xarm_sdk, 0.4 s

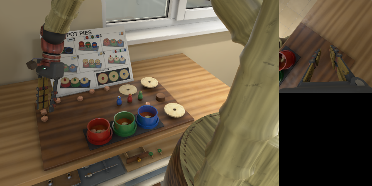R 594 432 104, -26 26 -93, 72 70 -1, 33. Base. Camera -113 337 651, 74 -31 -59, -34 -94 6
arm.set_servo_cartesian([594.3, 431.9, 104.0, -179.4, -21.7, 133.9])
arm.set_gripper_position(215)
base.move(0.0, 0.0, 0.0)

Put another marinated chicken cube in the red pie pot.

arm.set_servo_cartesian([614.0, 455.2, 67.2, -180.1, -25.5, 140.2])
base.move(0.2, 0.1, 0.0)
